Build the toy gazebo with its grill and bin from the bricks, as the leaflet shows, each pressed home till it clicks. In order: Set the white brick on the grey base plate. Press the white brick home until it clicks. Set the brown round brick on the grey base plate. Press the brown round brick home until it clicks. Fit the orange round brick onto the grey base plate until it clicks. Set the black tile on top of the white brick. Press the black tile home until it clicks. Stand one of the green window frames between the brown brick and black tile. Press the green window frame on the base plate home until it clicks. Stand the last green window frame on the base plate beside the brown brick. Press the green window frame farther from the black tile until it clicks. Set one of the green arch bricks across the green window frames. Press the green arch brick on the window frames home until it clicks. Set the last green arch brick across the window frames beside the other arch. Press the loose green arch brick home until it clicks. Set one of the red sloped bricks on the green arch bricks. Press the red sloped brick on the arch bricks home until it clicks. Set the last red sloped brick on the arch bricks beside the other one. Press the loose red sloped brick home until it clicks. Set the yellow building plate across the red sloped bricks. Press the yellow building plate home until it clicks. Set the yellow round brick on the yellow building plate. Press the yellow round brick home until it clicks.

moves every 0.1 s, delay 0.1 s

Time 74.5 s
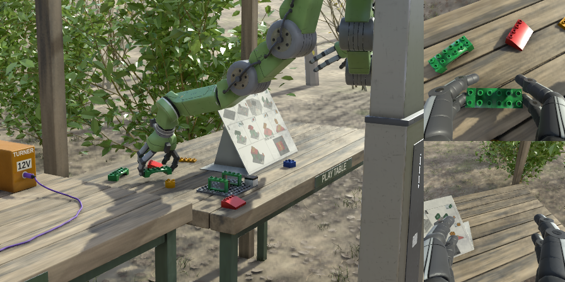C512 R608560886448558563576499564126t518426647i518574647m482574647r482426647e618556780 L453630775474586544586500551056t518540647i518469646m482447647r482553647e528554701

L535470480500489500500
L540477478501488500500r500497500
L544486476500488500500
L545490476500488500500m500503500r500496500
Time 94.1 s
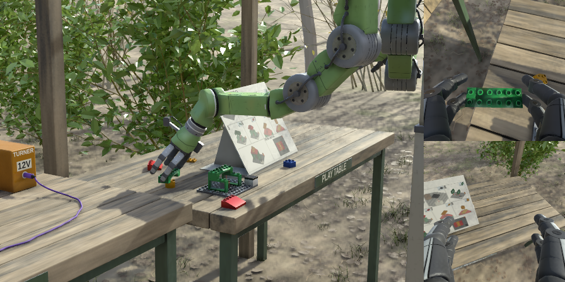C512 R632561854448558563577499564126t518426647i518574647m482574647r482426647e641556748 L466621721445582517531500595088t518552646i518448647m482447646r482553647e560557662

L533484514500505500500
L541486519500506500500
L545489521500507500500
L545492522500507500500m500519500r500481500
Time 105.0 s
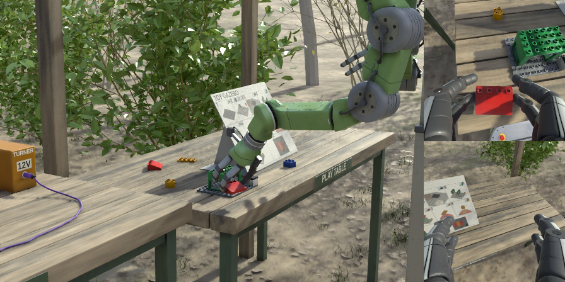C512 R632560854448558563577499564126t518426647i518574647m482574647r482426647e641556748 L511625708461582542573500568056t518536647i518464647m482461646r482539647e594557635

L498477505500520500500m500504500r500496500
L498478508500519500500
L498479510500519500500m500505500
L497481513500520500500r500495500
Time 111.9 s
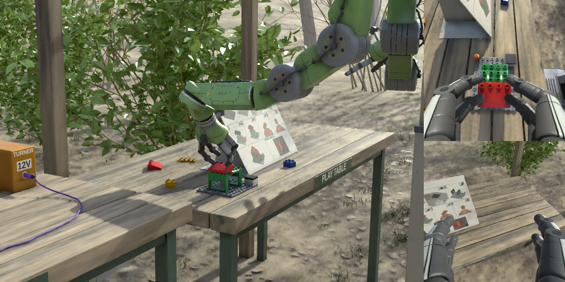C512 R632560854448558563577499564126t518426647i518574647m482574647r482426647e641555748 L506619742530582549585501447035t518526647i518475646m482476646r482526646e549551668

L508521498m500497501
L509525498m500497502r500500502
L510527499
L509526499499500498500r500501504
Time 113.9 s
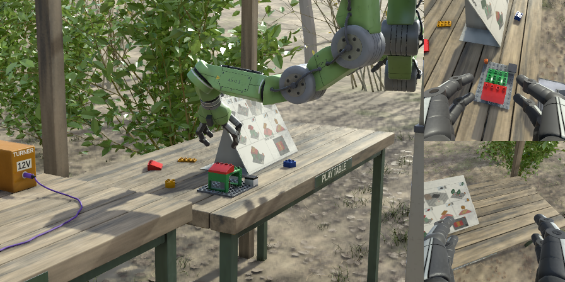C512 R632560854448558563577499564126t518426647i518574647m482574647r482426647e641556749 L506601741517582555596500471074t518545647i518455646m482455647r482545647e558551661

L501473499501481500500
L501473499501481500500
Re500499500 L501472499501480500500e515501492
L502472499501480500500
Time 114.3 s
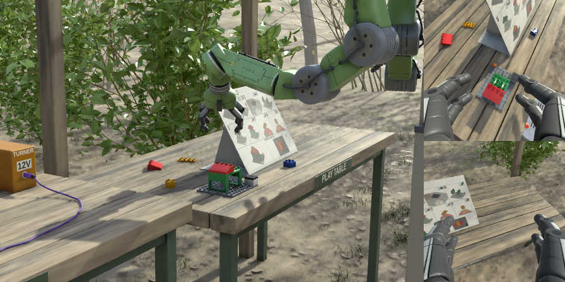C512 R632560854448558563577499564126t518426647i518574647m482574647r482426647e641556749 L506589741500581558600500499076t518546647i518454646m482454647r482546647e566551657

L502472499501481500500
L502472499501481500500
L501472499501481500500
L501472499501481500500
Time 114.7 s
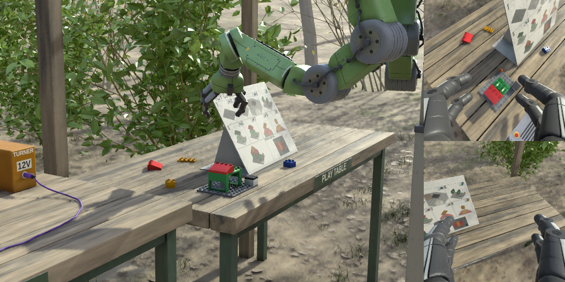C512 R632560854448558563577499564126t518426647i518574647m482574647r482426647e641556748 L506578741484580557596500527076t518546647i518454646m482454647r482546647e571550655

L501472499501481500500
L502473499501480500500
L502472500501480500500
L502472500500481501500
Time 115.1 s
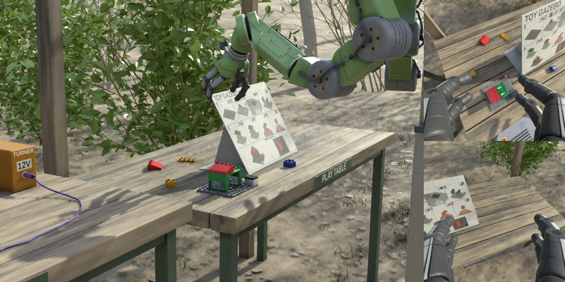C512 R632560854448558563577499564126t518426647i518574647m482574647r482426647e641556748 L506566741468580551585500553076t518546647i518454646m482454647r482546647e573547655

L501472499500481501500
L501472499501481500500
L501472499501481500500
L502474500500482501500e496490514
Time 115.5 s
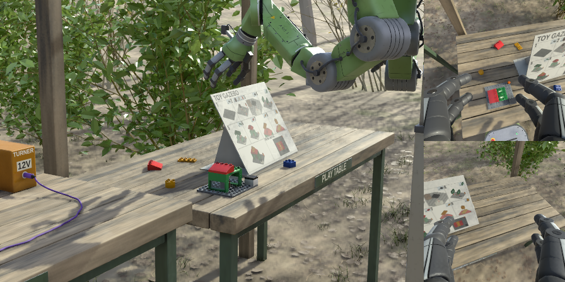C512 R632560854448558563577499564126t518426647i518574647m482574647r482426647e641556748 L506555741455579541567500574076t518546647i518454646m482454647r482546647e572542659

L501478500500484501500e496491514
L501483500500488500500e497493512
L500490499500494500500
L500497498500498500500
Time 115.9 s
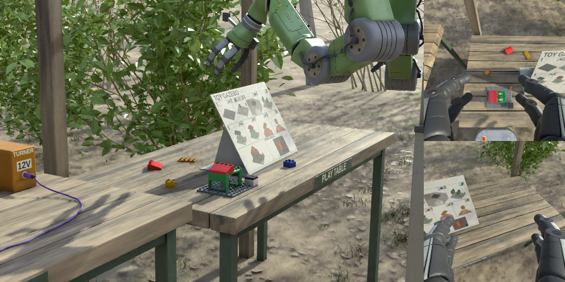C512 R632561855448558563577499564126t518426647i518574647m482574647r482426647e641555748 L506548741448579533553500585076t518546647i518454646m482454647r482546647e571539664

hold
hold
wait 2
B500497498
B501487493
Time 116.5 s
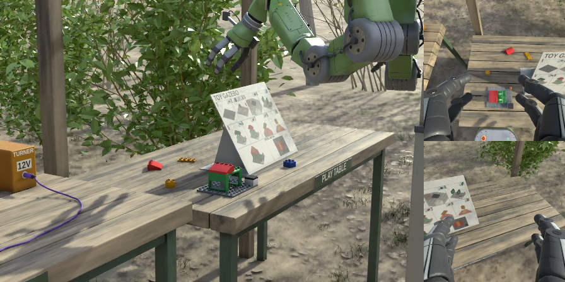C512 R632560854448558563577499564126t518426647i518574647m482574647r482426647e641555749 L506548741448579533553500585076t518546647i518454646m482454647r482546647e571539664

L501499499 B502473485
B502461478
B502453473
B502450472
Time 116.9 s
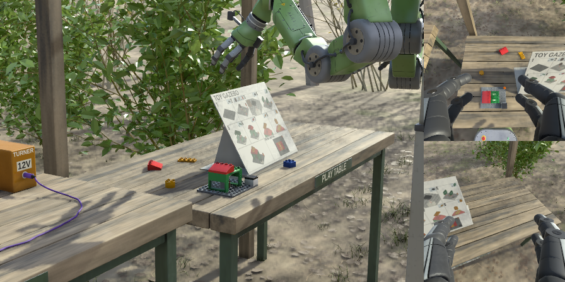C512 R645560863451558566580498560126t518426647i518574647m482574647r482426647e652555760 L514548755450579536557499582076t518546647i518454646m482454647r482546647e578539680

B502452473
B502460478
B501472484
B501486492
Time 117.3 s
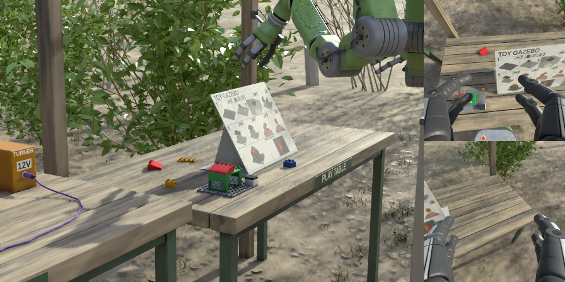C512 R670561880456558569584499555126t518426647i518574647m482574647r482426647e666555772 L532547782452579538563501578076t518546647i518454646m482454647r482546647e587539697

B502497497
B508503500
B517504500
B526503500
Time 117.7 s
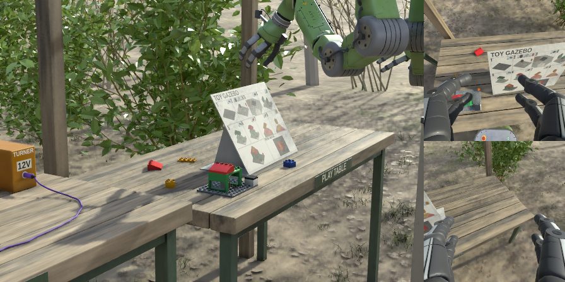C512 R670559879456557570584499554126t518426647i518574647m482574647r482426647e664555774 L531547783452579539564500577076t518546647i518454646m482454647r482546647e584539699

B533503500
B539504500
B545506499
B551507499
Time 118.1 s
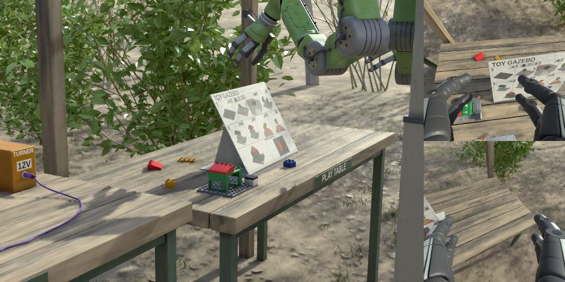C512 R658561889456558569584499554126t518426647i518574647m482574647r482426647e651555783 L519547792452579539564500577076t518546647i518454646m482454647r482546647e571539708

B555507500
B558508500
B561508500
B562508499
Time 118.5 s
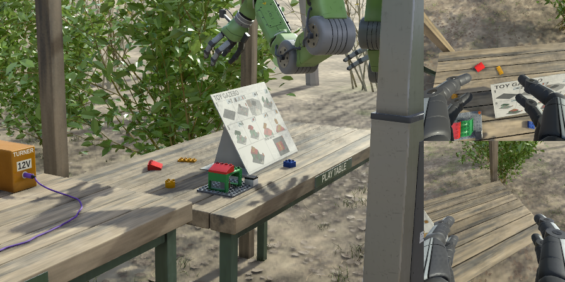C512 R638560900457558569584499554126t518426647i518574647m482574647r482426647e631555796 L499547804452579539564500577076t518546647i518454646m482454647r482546647e550539721

B562508499
B561508499
B559508500
B555507500
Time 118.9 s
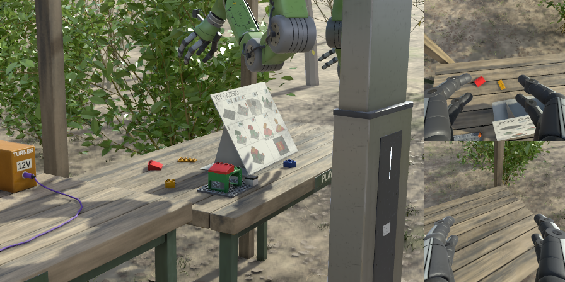C512 R617561915457558569584499553126t518426647i518574647m482574647r482426647e609555810 L477548819453579539564500577076t518546647i518454646m482454647r482546647e529539735

B551507500
B546506499
B541506499
B534504500
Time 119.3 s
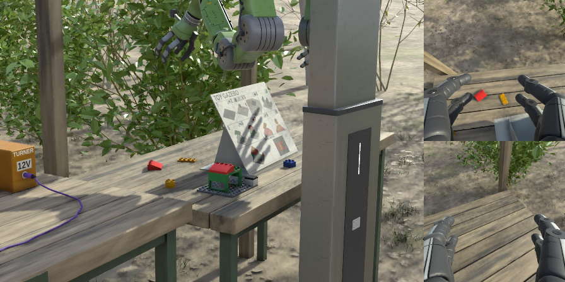C512 R599560925457558569585499553126t518426647i518574647m482574647r482426647e592555820 L459548830453579539564500577076t518546647i518454646m482454647r482546647e512539745

B526503500
B518502500
B510502500
hold
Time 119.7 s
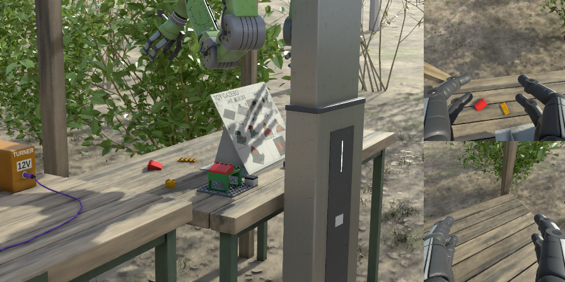C512 R590561931457558569585499553126t518426647i518574647m482574647r482426647e585555824 L450548836453579539564500577076t518546647i518454646m482454647r482546647e505539750

hold
hold
hold
hold
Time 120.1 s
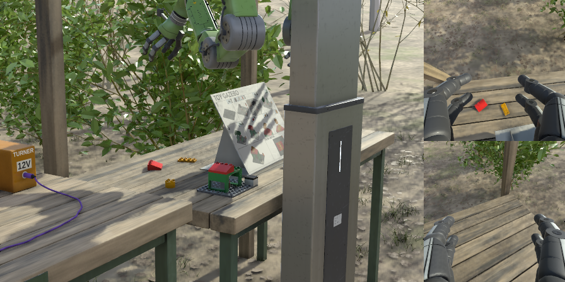C512 R591560930457557570585499553126t518426647i518574647m482574647r482426647e585555824 L451547835453579539564500577076t518546647i518454646m482454647r482546647e505539750

hold
R500503499e500505500 L499504499e500505500
R501511498e500513500 L501512498e500513500
R501519497e500520500 L501520497e500520499
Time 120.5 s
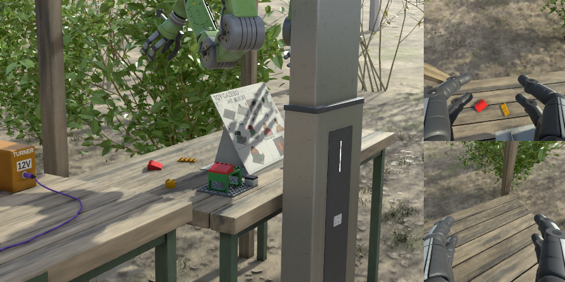C512 R590562931457558569585499553126t518426647i518574647m482574647r482426647e585558825 L450549835453579539564500577076t518546647i518454646m482454647r482546647e505542750

R500523498e500523499 L501523498e500523499
R500522499e500523500 L500522499e500523500
R500518499e500521501 L500518499e499520501
R500509499e500512501 L500510499e500512501
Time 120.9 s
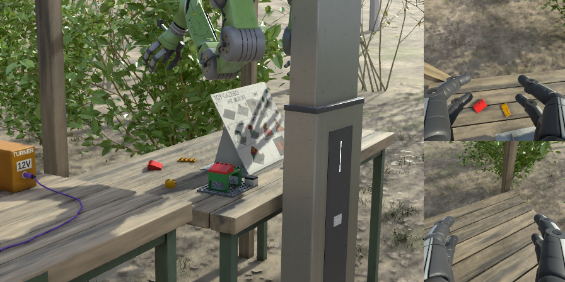C512 R590571931457558569585499553126t518426647i518574647m482574647r482426647e585567824 L451559835453579539564500577076t518546647i518454646m482454647r482546647e505551750

L500502498
hold
hold
hold
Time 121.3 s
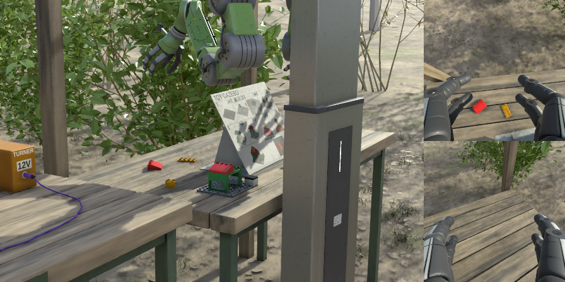C512 R590573931457558569585499553126t518426647i518574647m482574647r482426647e585568825 L450560835453579539564500577076t518546647i518454646m482454647r482546647e505552750

L500503496498504500500
L500507492496509500500
R500499498 L499510488495514499500
L499512485494516499500
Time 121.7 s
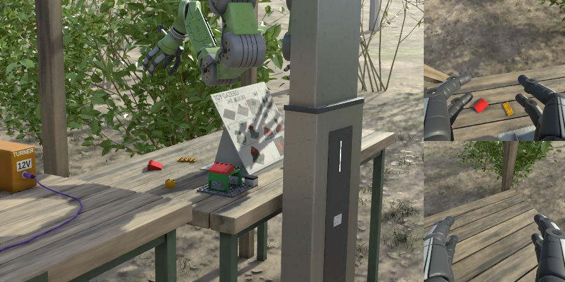C512 R590573931457558569585499553126t518426647i518574647m482574647r482426647e585568825 L451562833456580540570503571076t518546647i518454646m482454647r482546647e505552748

L499513485494517499500
L500514485493518499500
L500514486493518499500
L499514487494518499500
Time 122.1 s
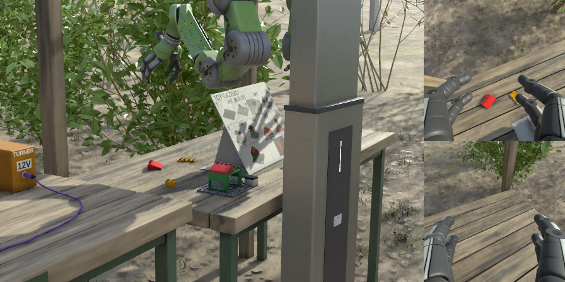C512 R590573931457558569585499553126t518426647i518574647m482574647r482426647e585568825 L451568828468585542586508551076t518546647i518454646m482454647r482546647e505554744

L499514488494518499500
L499514487494518499500
L499515488495518499500
L499515488495518499500
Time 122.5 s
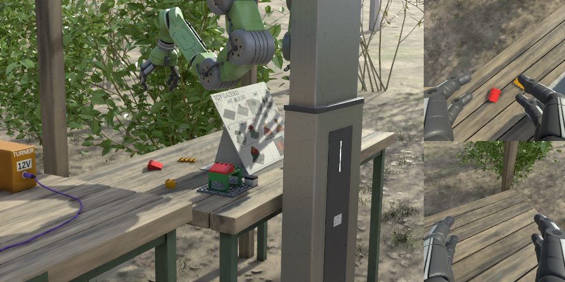C512 R590573931457558569585499553126t518426647i518574647m482574647r482426647e585568825 L451574823480589541596510526076t518546647i518454646m482454647r482546647e504554742

L499515490496519499500
L499516491496519499500
L499517491496518499500
L500516491496518499500
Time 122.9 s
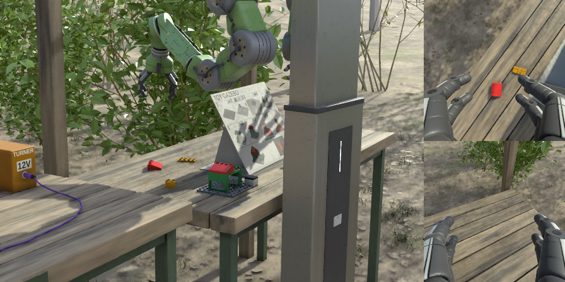C512 R590573931457558569585499553126t518426647i518574647m482574647r482426647e585568825 L451581820492591540600509498076t518546647i518454646m482454647r482546647e502555742

L500517492496518498500
L499517493496519498500e491503505
L499517494497519498500e491504507
Re500501501 L499517495497518498500e491504506
